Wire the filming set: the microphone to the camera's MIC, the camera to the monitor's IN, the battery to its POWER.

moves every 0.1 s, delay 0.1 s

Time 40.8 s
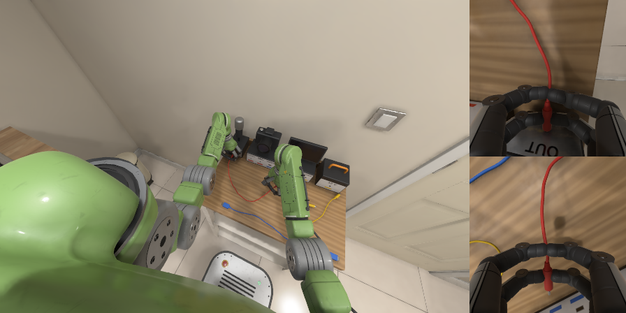C552 R551674335500600500448500586000t519494629i518505629m482510628r482489628e554627260 L500680386519598491411521541000t517505630i518495632m482490629r482510629e474619316

L504499508
L505498509
L504499508
L504499508
hold
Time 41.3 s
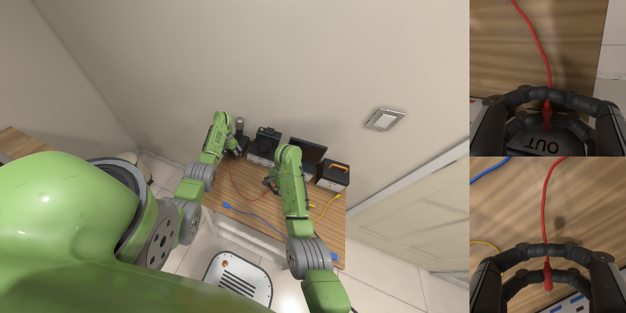C552 R552674336500600500448500586000t519494629i518505629m482510628r482489628e554627261 L501680388519598491411521541000t517505630i518495632m482490629r482510629e475618318

hold
hold
hold
hold
hold
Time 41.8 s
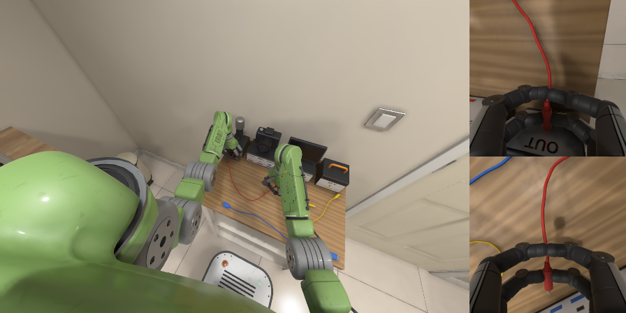C552 R552674336500600500448500586000t519494629i518505629m482510628r482489628e554627261 L501680388519598491411521541000t517505630i518495632m482489629r482509629e475618319

hold
hold
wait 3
L499499505
L498499503
L497499501
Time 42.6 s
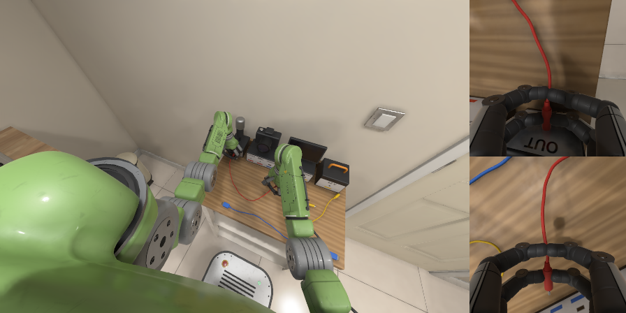C552 R551674336500600500448500586000t519494629i518505629m482510628r482489628e554627261 L501680388519598491412521542000t517505630i518495632m482489630r482509629e475618318

L497499499
hold
hold
hold
Lt502475477i500536461m500536467r500466468
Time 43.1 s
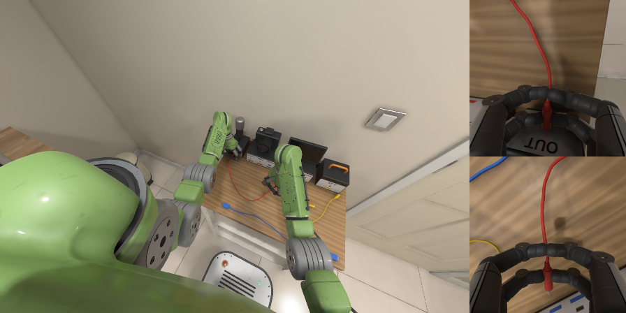C553 R551674335500600500448500586000t519494629i518505629m482510628r482489628e553627260 L500680387519598491412521542000t517505630i518495632m482489630r482509630e475618316

Lt502486488i500521481m500523485r500479485
Lt501504497i500497495m500502498r500500498
Lt500513500i500487498m500493500r500508500
Lt501513500i500486498m500493499r500510500
Li500488501m500493500r500510501
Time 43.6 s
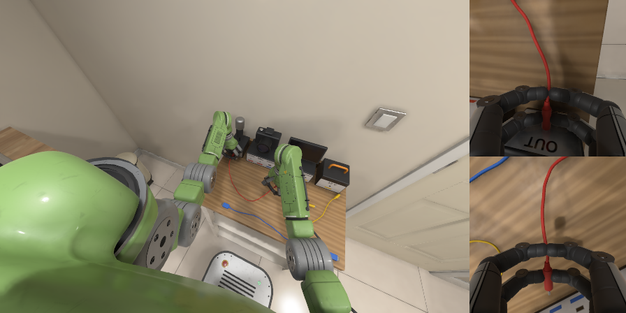C553 R551674335500600500448500586000t519494629i518505629m482510628r482489628e554627260 L500680387519598491412521542002t518510629i518492629m482487630r482511629e475618316

Lt500503500i500495501r500504501
Li500500501m500499501
Lt500499500m500501500r500498500
Lt500499500m500502500
L501499498r500499500
hold
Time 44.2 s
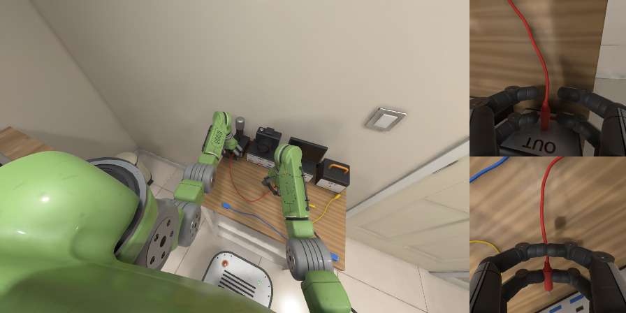C553 R551674335500600500448500586000t519494629i518505629m482510628r482489628e554627260 L500680387519598491411521542021t518519630i518482631m482481630r482518630e475618316

hold
hold
L499494496
L497486492
R496501503501497501500 L493480485500499501500t500506500i500494500m500494500r500506500
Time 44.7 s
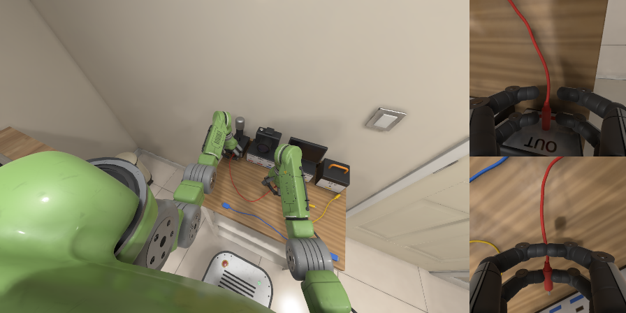C553 R551674335500600500448501586000t519494629i518505629m482510628r482489628e554627259 L500678386519598491411521541020t518518630i518482631m482482630r482518630e475618315

R489503510502491503500 L487478476499495501500t500507500i500493500m500493500r500507500
R480504518503484505500 L485481465498488502500
R473506525505478507500 L487487455497478505500
R469508530506474508500 L490493449496471506500
R469509532507473508500 L492496448496468506500
